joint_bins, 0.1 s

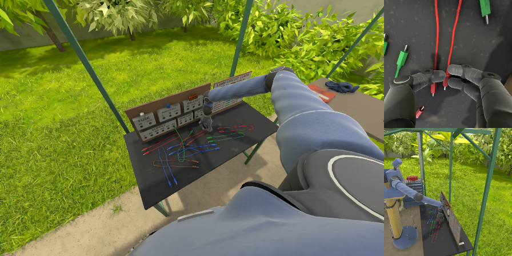R joints 79 47 -116 80 -55 -2 110, 782 -451 6, 0 0 -100, 97 25 1, 3, tips 0 -16 159, 15 8 161, -15 11 160. Torso joints 916. Base. Head -23 49. Camera 130 -39 909, 60 -26 -76, -40 -92 0

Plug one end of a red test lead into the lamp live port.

128 128 128 128 128 128 128 0 128 134 123 128 123 124 128 123 125 128 128 128 128 128 128
